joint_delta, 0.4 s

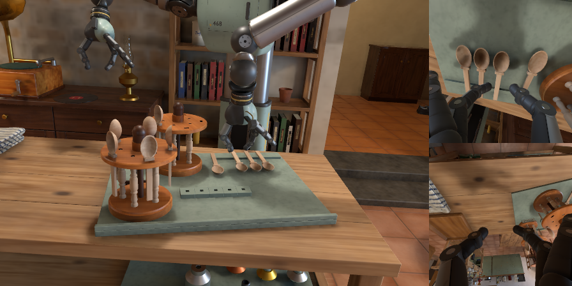R joints 128 70 -122 124 -63 1 30, 521 -297 282, 38 20 -90, -41 91 2, 44, tips 0 -32 144, 23 103 129, 0 30 147, -23 103 129. L joints 101 31 -126 103 -60 12 -73, 463 178 85, -17 -3 -98, 61 -79 -8, 31, tips 0 25 145, 23 -102 129, 0 -23 146, -23 -103 129. Torso joints 825. Base. Camera 1376 484 451, -86 -36 -35, -41 91 6

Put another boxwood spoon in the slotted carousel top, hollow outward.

R503500502500497503501501t500499500i500500500m500500500r500500500 L476484486476516489451501t500500500i500500500m500500500r500500500 T498 B500500500
